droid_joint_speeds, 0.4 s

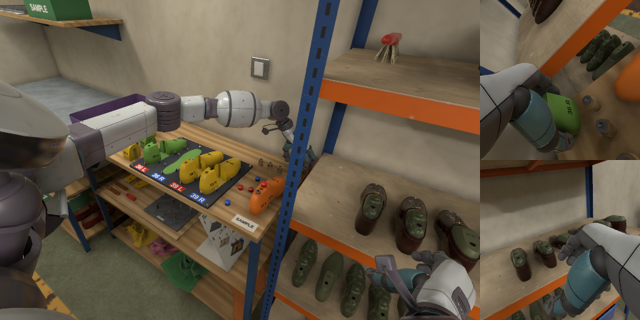R joints 71 79 -35 131 -132 49 -86, 690 -281 1083, 40 58 -72, 90 -38 19, 80, tips 21 8 153, 30 108 155, 6 108 154. L joints 117 36 -93 54 116 -53 -63, 987 271 897, 19 9 -98, -40 92 0, 66, tips 22 -16 153, 30 -101 155, 6 -102 154. Torso joints 392. Base. Camera 268 -335 1514, 47 68 -57, 84 -54 4

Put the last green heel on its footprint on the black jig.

[0.00, 0.00, 0.00, 0.00, 0.00, 0.00, 0.00, 0.33, 0.000, 0.000, 0.000, 0.000, 0.000, 0.000, 0.000, 0.000, 0.000, -0.01, -0.01, 0.00, -0.01, 0.00, 0.01, -0.01, 0.49, 0.000, 0.000, 0.000, 0.002, 0.005, 0.000, 0.000, 0.008, 0.000, 0.000, 0.000, 0.000, 0.000]
